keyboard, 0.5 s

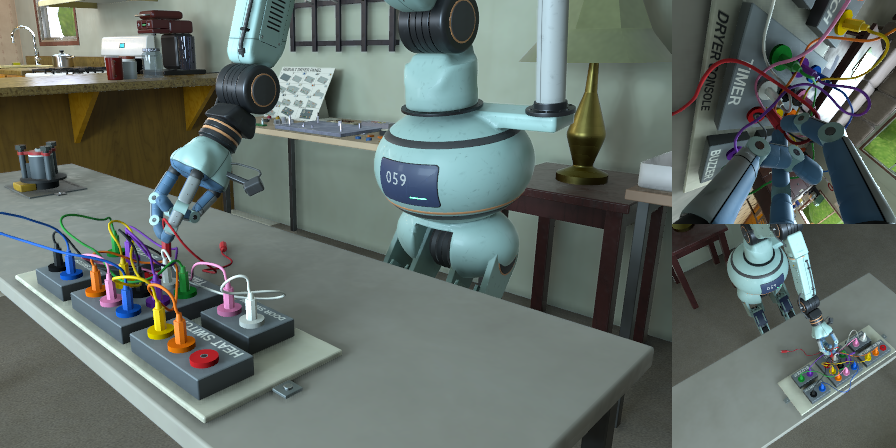R -247 252 814, -45 77 -45, -60 -63 -49, 14, tips 0 28 102, 10 -1 144, -7 -2 142. Base. Camera 1068, 0 28 96, 100 1 0

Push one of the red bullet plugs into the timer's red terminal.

> a20 f14 w9 z2
